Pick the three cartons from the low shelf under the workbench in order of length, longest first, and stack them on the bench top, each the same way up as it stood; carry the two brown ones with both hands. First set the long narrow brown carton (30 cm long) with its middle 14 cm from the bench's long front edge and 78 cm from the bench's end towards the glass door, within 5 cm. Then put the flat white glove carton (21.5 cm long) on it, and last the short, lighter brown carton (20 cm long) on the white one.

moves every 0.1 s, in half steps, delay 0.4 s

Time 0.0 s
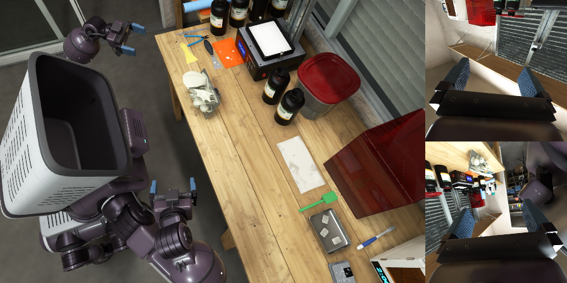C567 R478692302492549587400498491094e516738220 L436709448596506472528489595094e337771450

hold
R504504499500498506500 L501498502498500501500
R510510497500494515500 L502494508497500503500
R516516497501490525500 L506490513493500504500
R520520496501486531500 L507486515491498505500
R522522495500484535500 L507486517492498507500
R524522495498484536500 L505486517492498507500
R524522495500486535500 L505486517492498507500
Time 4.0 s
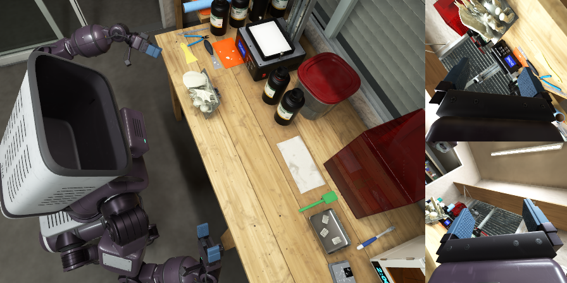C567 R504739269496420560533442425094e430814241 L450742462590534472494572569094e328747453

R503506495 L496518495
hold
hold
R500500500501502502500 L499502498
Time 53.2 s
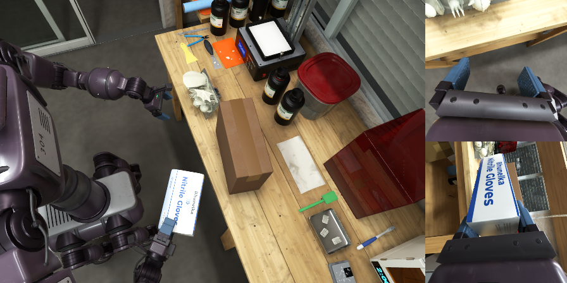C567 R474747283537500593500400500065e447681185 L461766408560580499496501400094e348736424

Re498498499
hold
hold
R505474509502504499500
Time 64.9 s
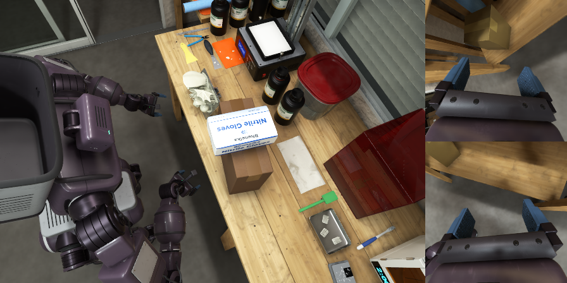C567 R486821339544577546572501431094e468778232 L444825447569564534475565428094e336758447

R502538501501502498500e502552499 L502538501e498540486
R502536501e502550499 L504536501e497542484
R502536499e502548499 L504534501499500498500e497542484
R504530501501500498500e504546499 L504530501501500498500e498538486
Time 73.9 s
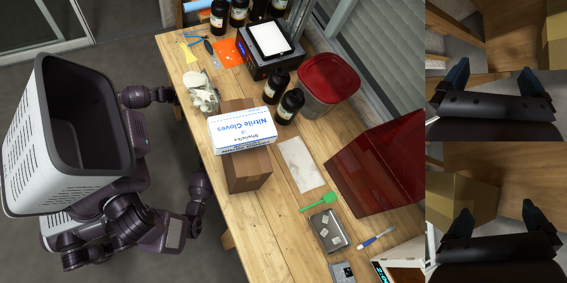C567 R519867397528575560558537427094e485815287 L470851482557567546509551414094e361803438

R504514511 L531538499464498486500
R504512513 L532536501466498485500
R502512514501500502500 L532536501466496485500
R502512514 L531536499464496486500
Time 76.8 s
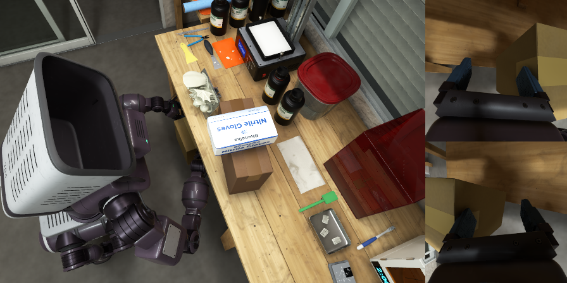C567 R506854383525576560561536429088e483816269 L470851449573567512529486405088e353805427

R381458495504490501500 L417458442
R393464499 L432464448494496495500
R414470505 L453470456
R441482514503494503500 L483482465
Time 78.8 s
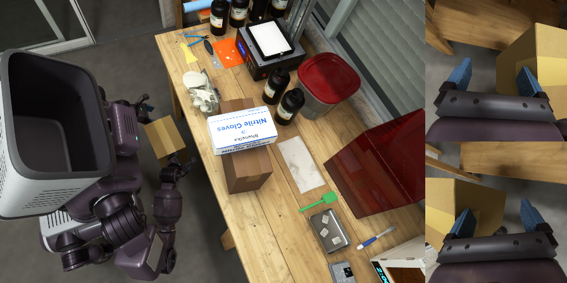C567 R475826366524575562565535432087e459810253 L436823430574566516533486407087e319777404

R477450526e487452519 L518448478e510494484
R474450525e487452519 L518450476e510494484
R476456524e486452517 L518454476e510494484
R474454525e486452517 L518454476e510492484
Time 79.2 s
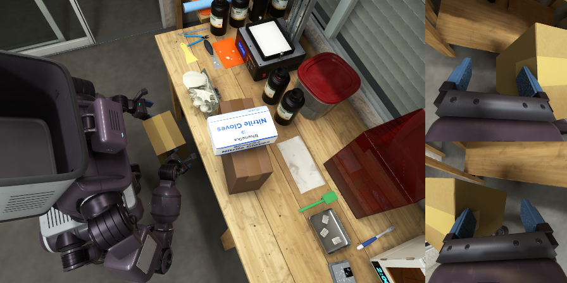C567 R475815366524575562565535433087e456800253 L436812430574565516533486407087e318772404

R474454525e486450517 L518454476e512492484
R474452525e486450517 L518450476e512490484
R474454525e486450517 L518452476e512490484
R474452525e486450517 L516452476e510488484
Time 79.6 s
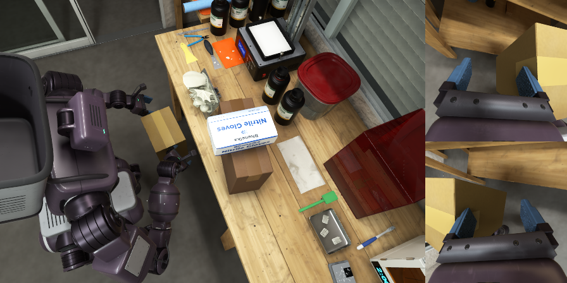C567 R475805366525575562565535432087e454789253 L436803430574565516533486407087e317767405

R474454525e487450519 L516454476e512486484
R475456527e487450519 L516456476e512486484
R472456525e487452519 L518454476e512484486
R472454525e487452519 L518454476e512484486
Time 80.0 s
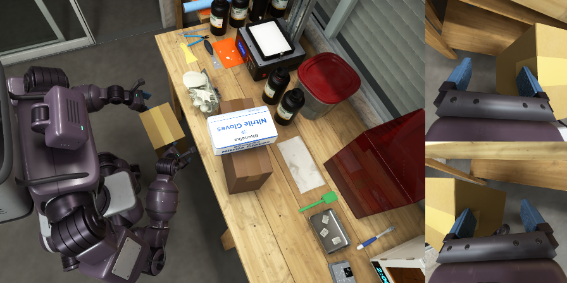C567 R475796366525575562565535432087e452778253 L436793430574565516533486407087e317762405

R472456525e487452519 L515454474e512482486
R474458525e487452519 L515456474e512480484
R473456527503492503500e485452519 L516456476e512480486
R473456527e485454519 L516456476495500497500e514478485
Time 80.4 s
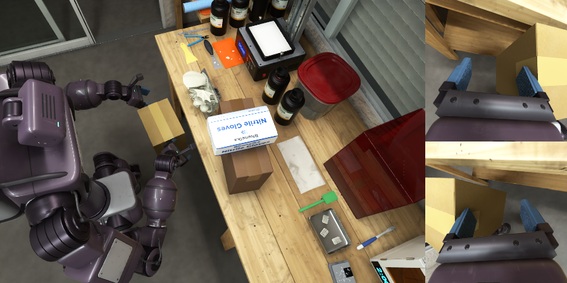C567 R475787366525575562565535432087e449766253 L436784430574565516533486407087e317757405

R472456525503494503500e487454521 L515456474e514478485
R472458525e487454519 L517458474e514478485
R472456525503494503500e487456521 L517456474e514476485
R473456527e487456521 L516456476495500497500e514474485
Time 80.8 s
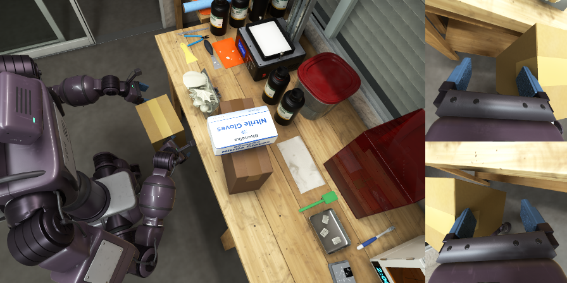C567 R475778366524575562565535433088e447756253 L436775430574565516533486407088e316750406

R473456527503494503500e487456521 L516456476e514472485
R473458527503494503500e487456521 L515458474e512472486
R472458525e487458521 L515458474495498497500e512472486
R472458525503494503500e487458521 L515460474e514472485
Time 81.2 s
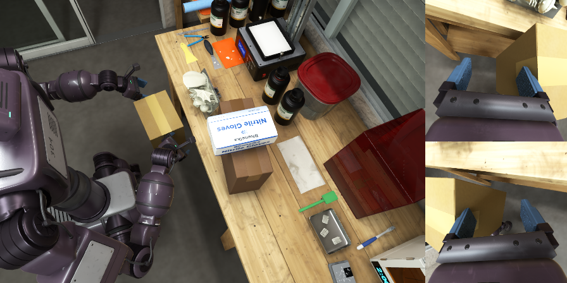C567 R474770365523575562565535433088e445746253 L435767430574566516533486407088e316743406

R475456527e488458522 L517458474495500497500e514470485
R473456527503494503500e488460522 L515456474e512468486
R473454527e488460522 L515456474e512468486
R473456527e488462522 L515458474e512468486
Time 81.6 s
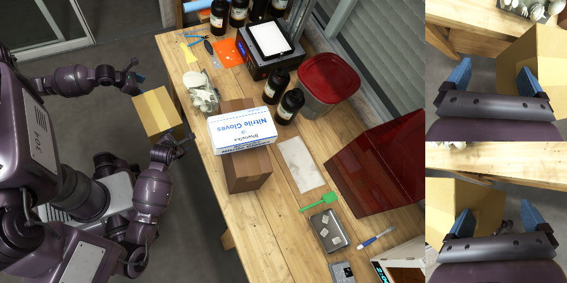C567 R474762365523575562565536432088e443736253 L435759430573566516533486407088e316734406

R475458527e488464522 L518460476e514468485
R475464527503494503500e488464522 L518464476e514470485
R475470528e488470522 L518470476e514474485
R475478528e488484522 L518478476e512486486
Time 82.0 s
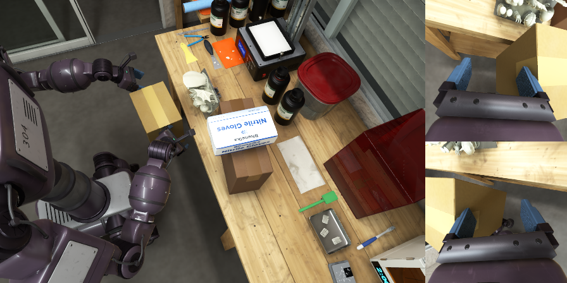C567 R474754365522576562564536432088e441727253 L435751430573567516533486407088e316725406

R475484527e490496522 L518484476497500497500e513498488
R475490527e492502521
hold
hold
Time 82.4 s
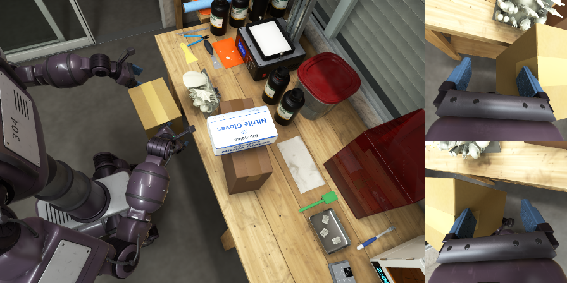C567 R474748365522576562564536433088e439719254 L435745430573567516533486407088e316717406

hold
hold
hold
hold
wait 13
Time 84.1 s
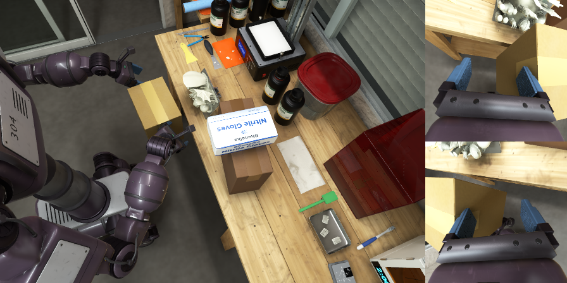C567 R473747365522576561564536432088e437718254 L435744430572567516533486407088e316715406

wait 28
R482472516502496501500 L526476463494502495500
R487446504502500501500 L537452451494504495500
R494422487504502501500 L550426439496508495500
R497410476504504501500 L559412432496510495500
R500404473504504501500 L564402428497510497500
R500402473502504501500 L563400426495510497500
R502402472502504501500 L561402425494510495500
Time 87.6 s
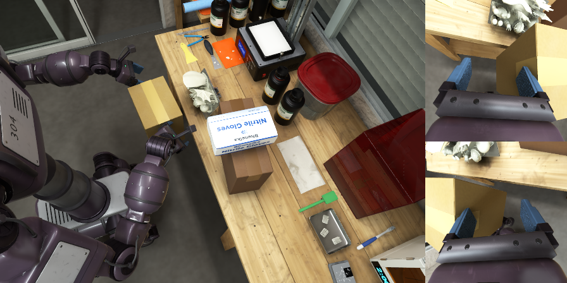C567 R475741362523576560562536431087e438718253 L437738427573567514531486406087e317716407

R502404472504504501500 L561404425494512495500
R502406472504504501500 L561402425494512495500
R502406472502504499500 L561402425496512495500
R502404472502504499500 L560402423496512495500
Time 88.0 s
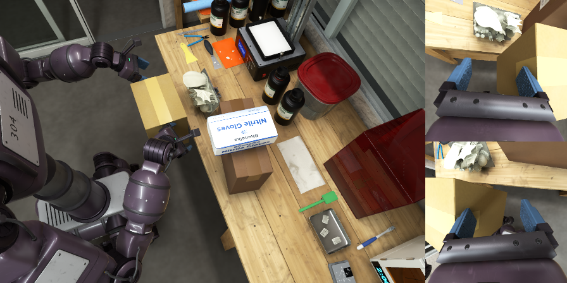C567 R479721350527576559557536426087e442715245 L446719417573567509525486404087e329718411

R504404472502504501500 L558404424495512497500
R504406472502504501500 L558404422495512497500
R506408473502504499500 L558404422497512497500
R506408473502504499500 L558404422496512495500
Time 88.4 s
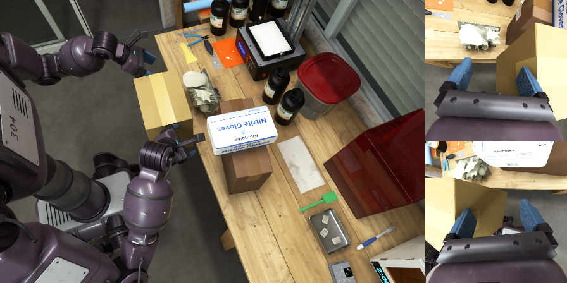C567 R484702338532576556551536422087e447710240 L456700408574567503517486403087e348718417

R506408473502504499500 L558404422494512495500
R506410473502504499500e558438493 L557404420495512497500
R509410474500502500500e567418473 L555404420497512497500
R511408474500502500500e568396456 L554404418497512497500e621422500
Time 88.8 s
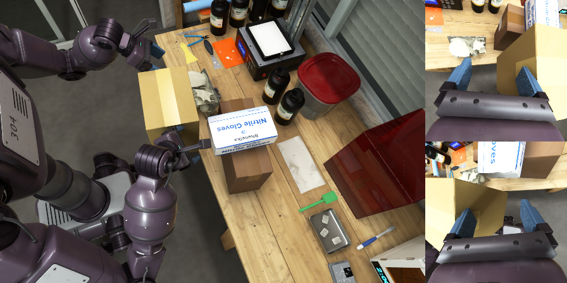C567 R488683327537576554545537418087e455704237 L466681398574567497510485402086e373714420

R511412476502502499500e558386449 L557408420497512497500e607398528
R527430492502500499500e543410468 L566426436e585396537
R549456510500498500500 L580450453495506497500e567420515
R575482533 L596476471
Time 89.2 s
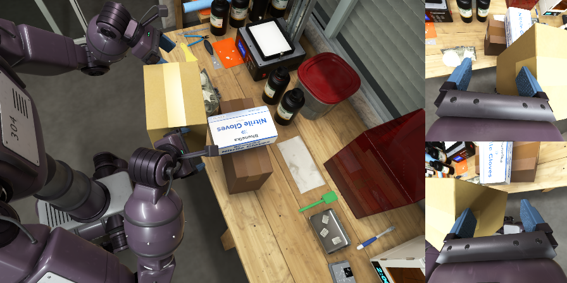C567 R492663315540576551539537415086e465691231 L476661388574567491502485401086e399704419

R592500547 L606494484495502497500
R598506554501490498500 L610502489497500497500
R596506554 L610504489
R596506554 L609504487497500497500
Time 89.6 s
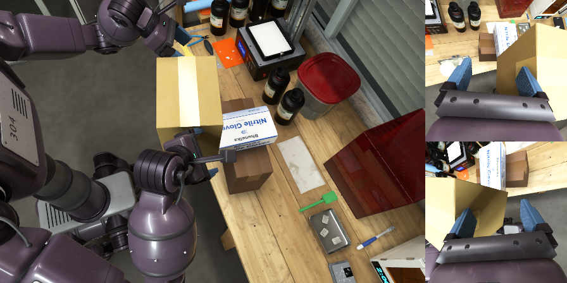C567 R502650309543576549534537413086e473673222 L489648382573567488498484401086e415685427

R596508554502492499500 L607504488
R589510552 L600504486497500497500
R574516551502492499500 L586510482
R540526542 L555520475497500497500
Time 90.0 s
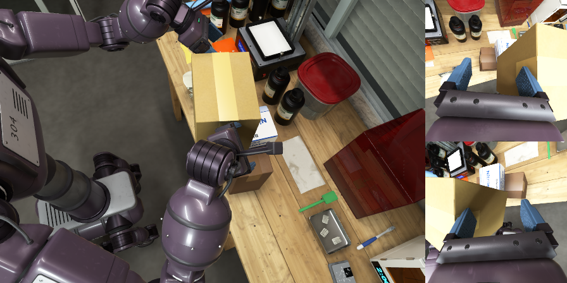C567 R524651313542576549535536414087e477670227 L511649387573567489499485401087e422678425

R507536536502492499500 L524530470
R489536533 L508532464
R485530532 L503526463
R487518531 L505514463
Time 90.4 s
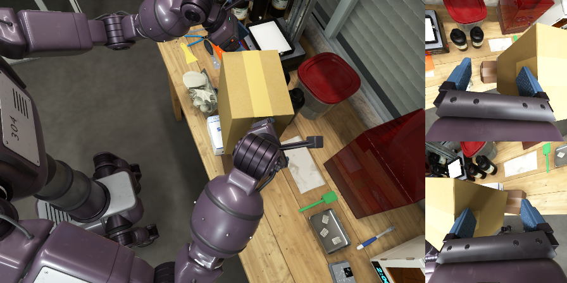C567 R544653317542576550536537414088e482667235 L529652391574567489500484401088e429672421

hold
R487506533
hold
hold
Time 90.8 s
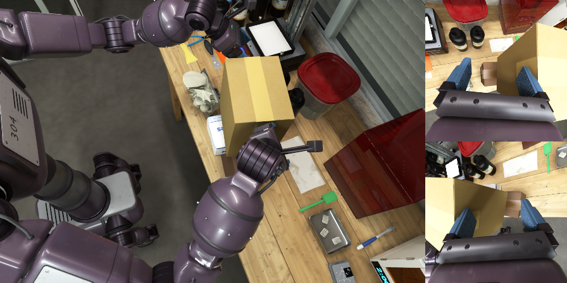C567 R545660317542576550537537414088e481670235 L530658391574566490500484401088e428675420

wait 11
R489504520 L504504480
R491502505 L500502494
R489492485 L488492508
R484478461 L470480524
R473456439 L446460535
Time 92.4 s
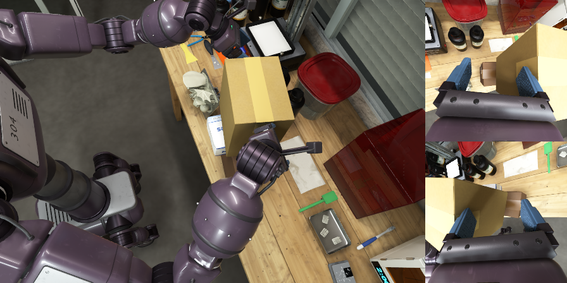C567 R545660317542575551537537415088e480670235 L530658391574566489500484401088e428675420

R461446426 L423452536
R445464423 L409468538
R436490421 L407492545
R439506431 L419506544
